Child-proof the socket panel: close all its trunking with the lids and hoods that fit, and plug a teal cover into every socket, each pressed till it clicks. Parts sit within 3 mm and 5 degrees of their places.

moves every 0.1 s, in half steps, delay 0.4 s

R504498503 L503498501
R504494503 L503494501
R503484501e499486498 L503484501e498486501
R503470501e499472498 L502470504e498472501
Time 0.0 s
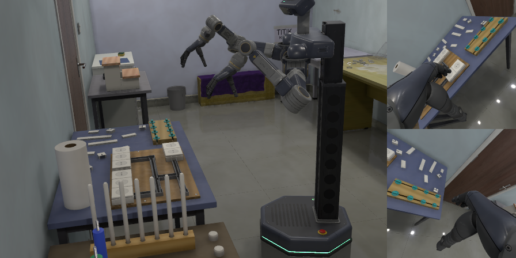C519 R497614820500600500401500513096t515488623i521606624m504606625r487607622l472604602e560599877 L529631721500600500599500487096t515512623i521394624m504394625r487393622l472396602e603629681

R504458503e500460500 L504458503e498460501
R504450503e501454497 L504450503e496452500
R504448503e500454496 L503446501e496450500
R503452501e500456496 L503450501e496454500
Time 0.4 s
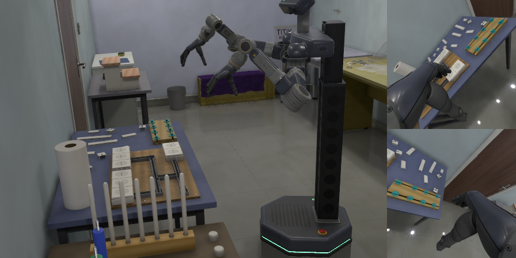C519 R497611820500600500401500513096t515488623i521606624m504606625r487607622l472604602e560595877 L529627721500600500599500487096t515512623i521394624m504394625r487393622l472396602e603626681

R501460502e499462498 L504458503e498460501
R501460502e499462498 L502458504e498460501
R504456503e499458498 L501456502e498456501
R504454503e499456498 L503454501e498456501
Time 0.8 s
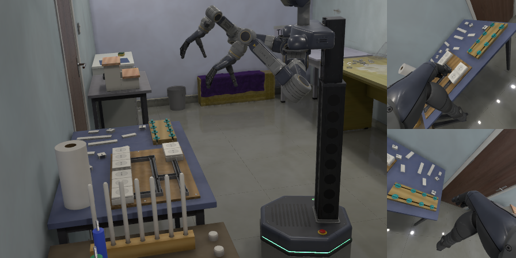C519 R498600820500600500401500513096t515488623i521606624m504606625r487607622l472604602e560585876 L529617721500600500599500487096t515512623i521394624m504394625r487393622l472396602e602615681

R504454503e500456500 L505454502e498458501
R504456503e500458500 L504456503e498458501
R504460503e500460500 L502460504e500460500
R503468501e498466501 L503468501e503466501
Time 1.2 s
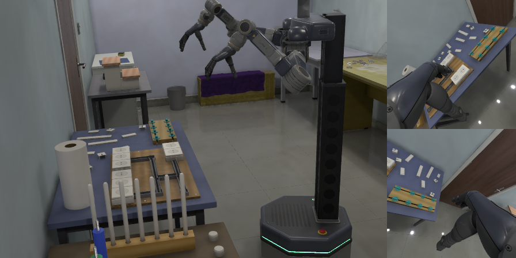C519 R497591820500600500401500513096t515488623i521606624m504606625r487607622l472604602e560576876 L529607721500600500599500487096t515512623i521394624m504394625r487393622l472396602e602606681

R503482501e498478501 L503480501e503478501
hold
hold
hold
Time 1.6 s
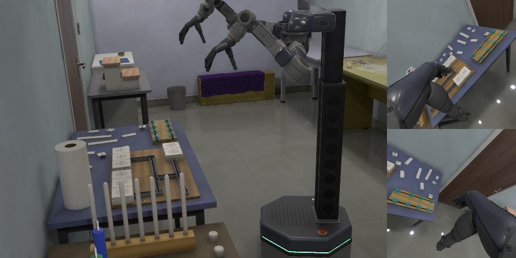C519 R498583820500600500401500513096t515488623i521606624m504606625r487607622l472604602e560569877 L529599721500600500599500487096t515512623i521394624m504394625r487393622l472396602e602599681

hold
R504496503
hold
Ri501500500r500494501l500499500
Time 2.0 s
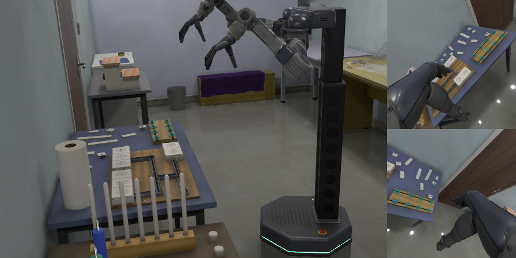C519 R497582820500600500401500513096t515488623i521606624m504606625r487607622l472604602e560566877 L529598721500600500599500487096t515512623i521394624m504394625r487393622l472396602e603596681

Ri502500500m501500500r500467498l502482507
Rm502500500r502438474l505451500
Rm502500500r502444453l507437474
Ri501500500r503469452l505456455
Rl503484459
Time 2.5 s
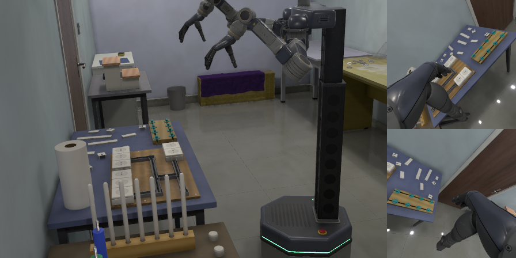C519 R497581820500600500401500513096t515488623i521606624m504606625r487606622l472604602e560566877 L529598721500600500599500487096t515512623i521394624m504394625r487393622l472396602e603596681

Rl500500480
Rl501500496
R507504510t500507501i500490501m500492500r500501496l501500497 L506502499500498500500
R515512524500496500500t500512501i500485501m500488500 L512510492500492500500
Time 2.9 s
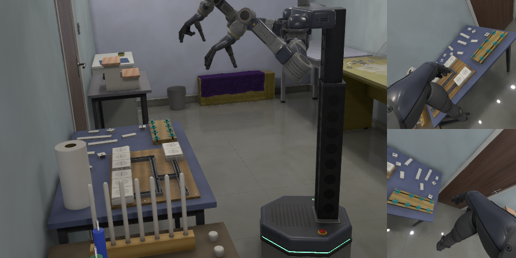C519 R497582820500600500401500513096t515488623i523605624m506606625r490540575l478538572e560566877 L529598721500600500599500487096t515512623i521394624m504394625r487393622l472396602e603596681

R528524542500492500500t500512501i500486500m500488500 L519522480500484500500
R540536561500488500500t500513500i500489500m500488500 L529536469498476501500
R545544574498486501500t500512500i500488500m500488500e531550585 L538548458498468501500
R550550578500486500500t500513500i500487500m500488500e541552587 L542552454500464500500
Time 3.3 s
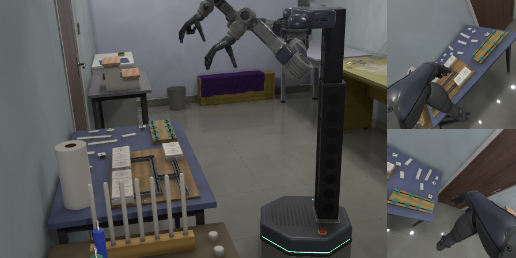C519 R498582821500600500401500512094t515492624i524599625m506602625r490540568l479539561e561567880 L529599720500600500599500489096t515512623i521394624m504394625r487393622l472396602e604597681

R551550580500486500500t500512500i500488500m500488500e549552585 L542554452500464500500
R550550578499484498500t500511500i500495500m500488500e559554579 L541556450500464500500
R550550578499484498500t500504500i500496500m500495500e564558572 L541556450500464500500
R550550578500486500500t500502500m500496500e573560567 L541554450498464501500
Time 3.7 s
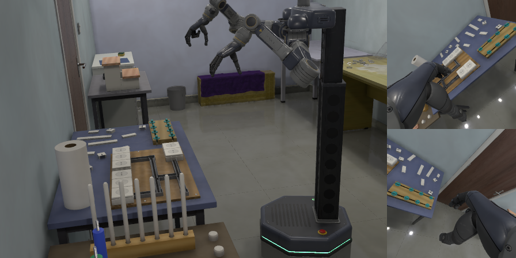C519 R506591834500600500400500503062t515508624i524582625m506586625r490540567l479539560e568578898 L535608712500600500600500509096t515512623i521394624m504394625r487393622l472396602e616606683

R550550578500486500500t500499500i500499500m500499500 L542554452498464501500e537562542
R551550580502484499500t500504499i500498499m500496499r500500499l500500499 L542554452500464500500e516584559
R548552579500484500500t500502500i500499500m500499500l500501500 L541556450499464498500e494598578
R548552579499486498500t500504500i500498500m500498500l500501500 L540556448499464498500e482598590
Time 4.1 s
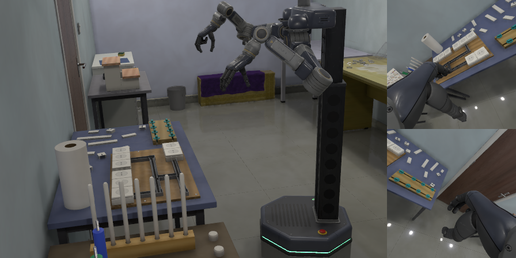C519 R517602851500600500400500492041t515518624i524574625m506575625r490540567l479539560e582590914 L544620701500600500593500536096t515512623i521394624m504394625r487393622l472396602e630617688

R550550578499486498500t500501500i500501500m500501500l500500501 L539556451499464498500e477586592
R550550578500484500500i500501500 L540554453497464499500e479568587
R550550578502484499500t500499500 L534546460497470499500e481550573
R549550576502486499500 L526532470500480500500e482532552
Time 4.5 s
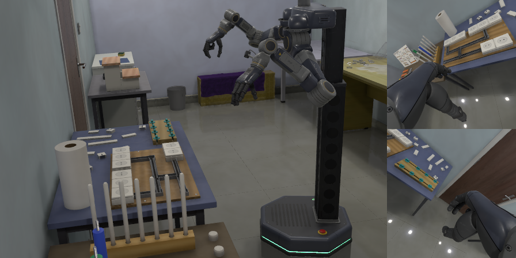C519 R528614868499600500402499480037t515520624i524572625m506572625r490540566l479539559e603604923 L552633689499600500580500560096t515512623i521394624m504394625r487393622l472396602e631637705

R549550576500486500500 L516520482500488500500e487518533
R549550576500484500500 Le492506515
R550550578502484499500
R550550578502484499500
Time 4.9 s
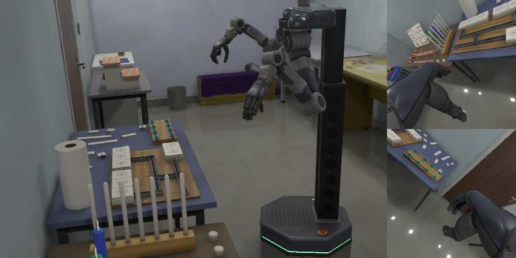C519 R537624883500600500404500471036t515521624i524572625m506573625r490540566l478539560e619614925 L559643681500600500564500576096t515512623i521394624m504394625r487393622l472396602e628647718

R549550576500484500500
R549550576500486500500
R550550578502486499500
R550550578502484499500e531502490
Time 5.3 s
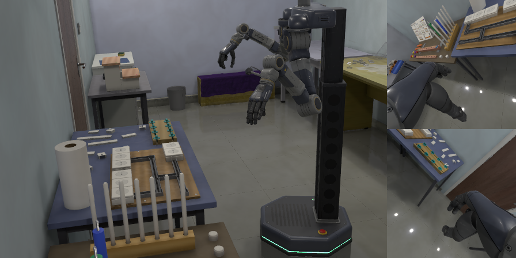C519 R549636902500600500409500459037t515521624i524573625m506573625r490540566l478539560e640624919 L561645678500600500560500580096t515512623i521394624m504394625r487393622l472396602e626649723

R549550576500484500500e524496495
R549550576500484500500e517496499
R549550576502484499500e511494504
R550550578502486499500e505490506
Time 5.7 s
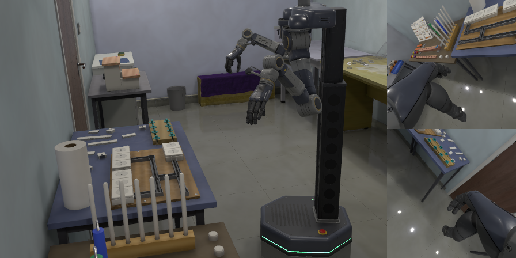C519 R560648919500600500414500449037t515521624i524573625m506573625r490540566l478539560e648627915 L561645678500600500560500580096t515512623i521394624m504394625r487393622l472396602e626649723

R550550578502486499500e499484512
R549548576501484502500
R547548573501484502500
R546546569502486499500
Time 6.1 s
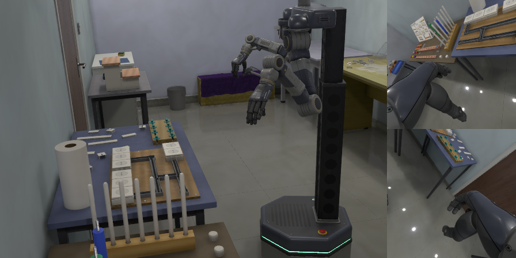C519 R571659936500600499421499439037t515521624i524573625m506573625r490540566l478539560e651626915 L561645679500600500560500580096t515512623i521394624m504394625r487393622l472396602e626649722

R535542556502490499500
R523534536502494499500
R511524515502496499500
R506510504 L503500496
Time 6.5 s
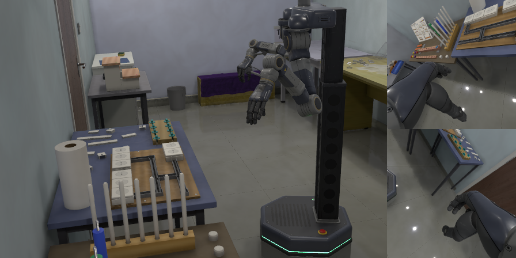C519 R580669951499600499427499432037t515521624i524573625m506573625r490540566l478539560e649623918 L561645679500600500560500580096t515512623i521394624m504394625r487393622l472396602e626649723

hold
hold
hold
L502500499
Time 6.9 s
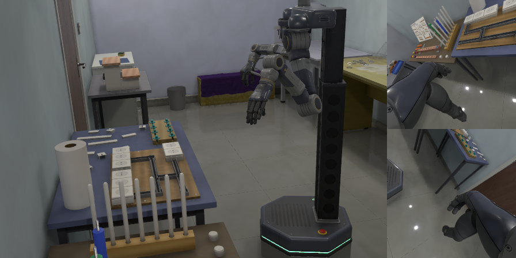C519 R585677960500600499431499428037t515521624i524573625m506573625r490540566l478539560e644621920 L561645679500600500560500580096t515512623i521394624m504394625r487393622l472396602e626649723

hold
L504500498
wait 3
B501501502
B506502511
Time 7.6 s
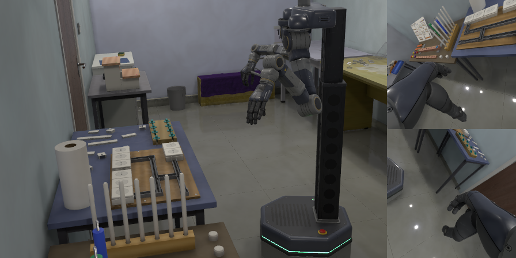C519 R586677960500600500431500427037t515521624i524573625m506573625r490540566l478539560e644621920 L561645678500600500560500580096t515512623i521394624m504394625r487393622l472396602e626649723

B514505524
B522508537
R493498494 B528511547
B533514557
B537516565
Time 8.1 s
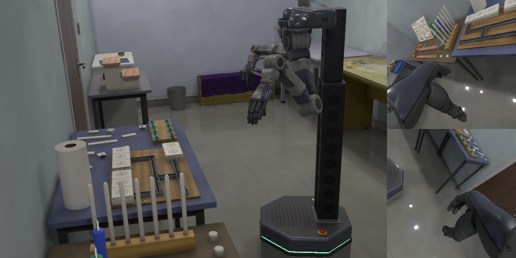C519 R583677959500600500432499427037t515521624i524573625m506573625r490540566l478539560e642621920 L562645677499600500559501580096t515512623i521394624m504394625r487393622l472396602e626649722

B540517571
B542518574
B543519575
R502498499 B542518573
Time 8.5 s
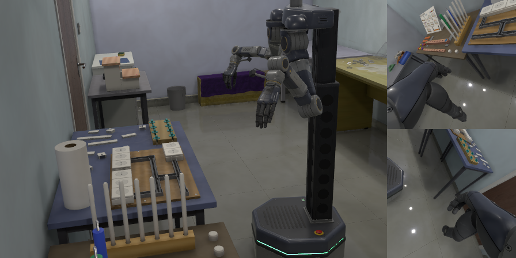C519 R544677942500600499445499416037t515521624i524573625m506573625r490540566l478539560e603621912 L569645661500600499545501589096t515512623i521394624m504394625r487393622l472396602e626649715

B540517570
B536515564
B531513555
B526510545
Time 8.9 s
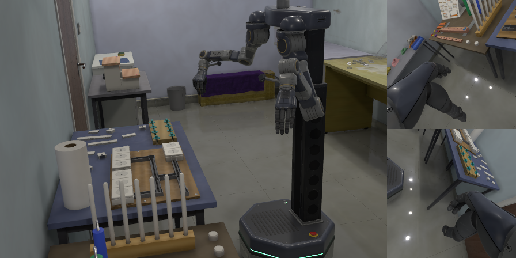C519 R496677910500600500465500406037t515521624i524573625m506573625r490540566l478539560e560621894 L584645641500600499524501597096t515512623i521394624m504394625r487393622l472396602e627649707

B519508534
B512505521
B505502508
B505498502
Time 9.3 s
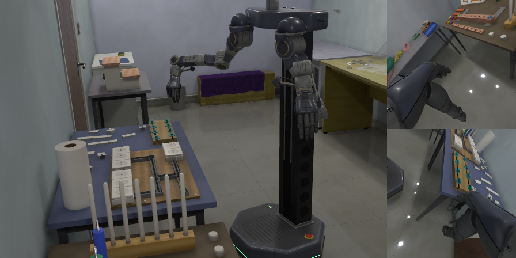C519 R463677875500600500483500401037t515521624i524573625m506573625r490540566l478539560e531621874 L599645628500600500506500600096t515512623i521394624m504394625r487393622l472396602e629650701

B512495503
B522492506
B531490508
B538488510
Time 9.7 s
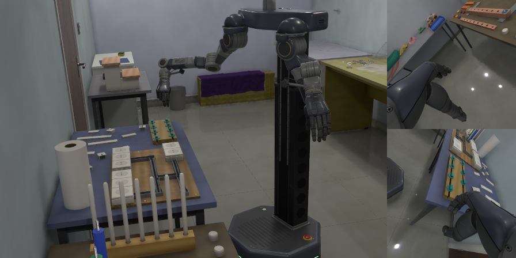C519 R455677864500600500489500401037t515521624i524573625m506573625r490540566l478539560e525621868 L604646624500600500500500600096t515512623i521394624m504394625r487393622l472396602e629650699

B545486512
B551484513
B555483514
B557482515
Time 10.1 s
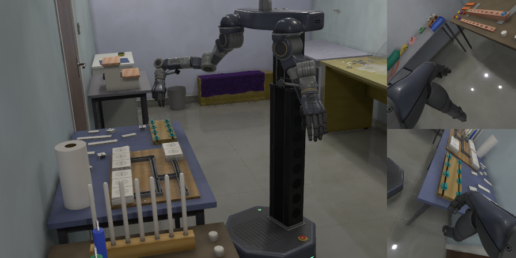C519 R443677860500600500490500400037t515521624i524573625m506573625r490540566l478539560e510621864 L597645623500600499498501600096t515512623i521394624m504394625r487393622l472396602e618649697

B559481516
B560481516
B560481516
B558482515
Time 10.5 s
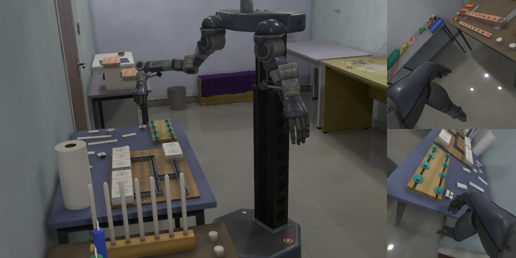C519 R419677850500600500494500400037t515521624i524573625m506573625r490540566l478539560e489621857 L582645618500600499495501600096t515512623i521394624m504394625r487393622l472396602e603649694

B554483514
B548484513
B542486512
B536489510
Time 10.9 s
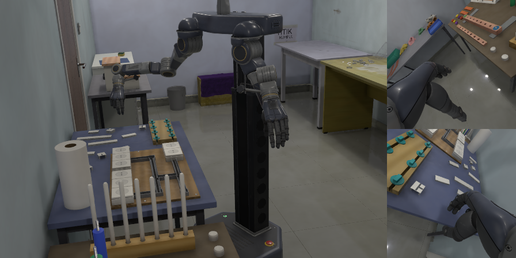C519 R385677833500600500499500400037t515521624i524573625m506573625r490540566l478539560e451621843 L559645611500600500489500599096t515512623i521394624m504394625r487393622l472396602e574649687

B528491507
B520494505
B511496503
L505500502500500500500
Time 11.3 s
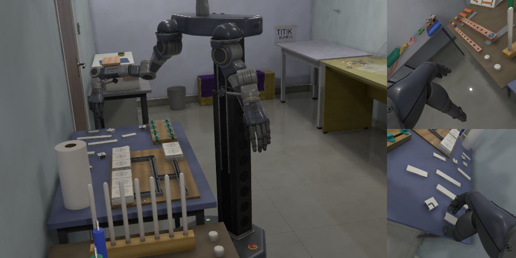C519 R363677821500600500503500400037t515521624i524573625m506573625r490540566l478539560e433621836 L546645606500600500486500599096t515512623i521394624m504394625r487393622l472396602e561650683

hold
hold
hold
hold
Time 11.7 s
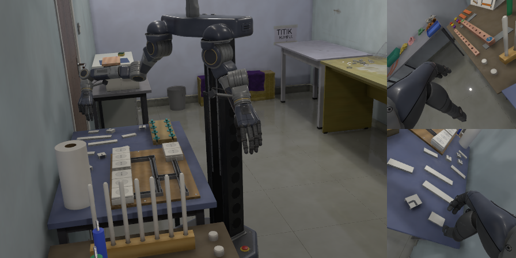C519 R353677815500600500505500400037t515521624i524573625m506573625r490540566l478539560e423621831 L539645603500600500484500599096t515512623i521394624m504394625r487393622l472396602e552650681

hold
L502500499
hold
hold
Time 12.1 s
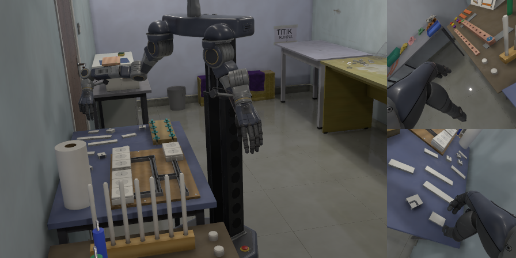C519 R354677816500600500505500400037t515521624i524573625m506573625r490540566l478539560e423621831 L540645603500600500484500599096t515512623i521394624m504394625r487393622l472396602e553649681

R505516497t500499500i500501500m500501500
R506536493500498500500
R507552488
R507558488501498502500
